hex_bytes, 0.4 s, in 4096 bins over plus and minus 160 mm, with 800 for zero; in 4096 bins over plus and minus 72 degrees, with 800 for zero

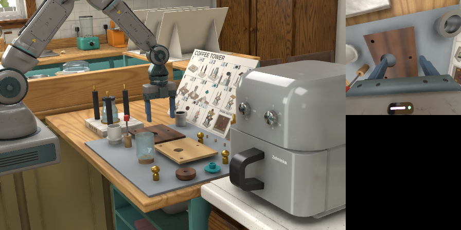R -64 451 1575, 0 100 0, 91 0 42, 79. Base. Camera 1422, -1 27 96, 100 5 0

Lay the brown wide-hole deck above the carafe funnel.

7948439088108057B5473800800800
